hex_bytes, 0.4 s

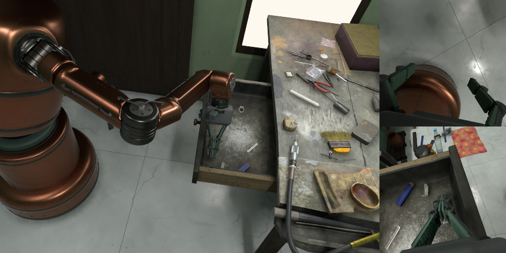R 146 950 643, -6 84 -54, -99 0 10, 0. L -367 1253 1031, 0 100 0, 61 0 -79, 138. Camera 1584, 5 78 63, 100 -6 0

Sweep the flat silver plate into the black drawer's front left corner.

4BF7FF62480E64C7FBFFF800800800800800800000
